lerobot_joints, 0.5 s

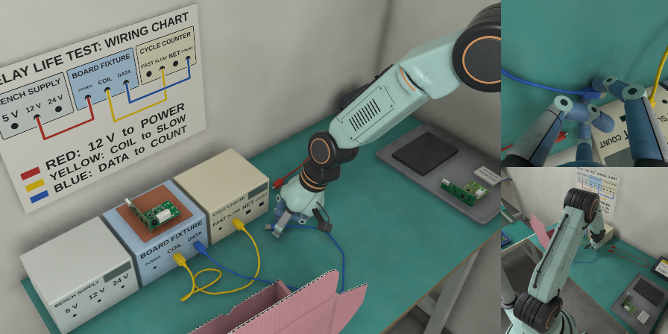R joints -18 39 100 22 16 -49, 522 215 814, 24 23 -94, 66 67 33, 31, tips 0 28 103, 18 10 146, -18 11 147. Torso joints 255. Base. Camera -19 764 1681, 57 -48 -67, -64 -77 0
{"j1.pos": -17.6, "j2.pos": 39.0, "j3.pos": 100.3, "j4.pos": 22.4, "j5.pos": 16.1, "j6.pos": -48.9, "grip.pos": 22, "thumb_x.pos": 0.0, "thumb_y.pos": 28.3, "thumb_z.pos": 102.6, "index_x.pos": 18.5, "index_y.pos": 10.5, "index_z.pos": 146.4, "middle_x.pos": -18.4, "middle_y.pos": 10.6, "middle_z.pos": 147.0, "t1.pos": 255.0, "forward.pos": 0.0, "left.pos": 0.0, "turn_left.pos": 0.0}

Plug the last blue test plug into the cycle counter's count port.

{"j1.pos": -17.4, "j2.pos": 39.3, "j3.pos": 99.6, "j4.pos": 22.0, "j5.pos": 16.6, "j6.pos": -48.6, "grip.pos": 22, "thumb_x.pos": 0.0, "thumb_y.pos": 28.4, "thumb_z.pos": 102.6, "index_x.pos": 18.4, "index_y.pos": 10.5, "index_z.pos": 146.4, "middle_x.pos": -18.3, "middle_y.pos": 10.5, "middle_z.pos": 147.0, "t1.pos": 255.0, "forward.pos": 0.0, "left.pos": 0.0, "turn_left.pos": 0.0}
